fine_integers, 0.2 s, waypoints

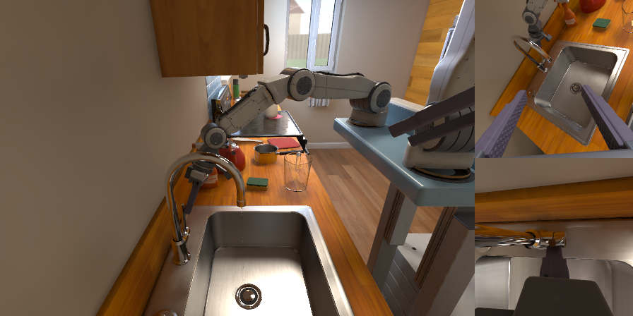R 905 110 140, 36 21 -91, -8 -96 -26, 0. L 464 328 454, 65 -44 -62, -74 -54 -39, 80. Camera 713 682 581, 5 -90 -42, -100 -4 -3
90542,11003,14045,-28470,1811,-5198,0,46423,32806,45356,23780,-14865,13551,8000

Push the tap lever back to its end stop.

91529,11005,14148,-28329,2057,-5272,0,46434,32810,45362,23782,-14868,13550,8000
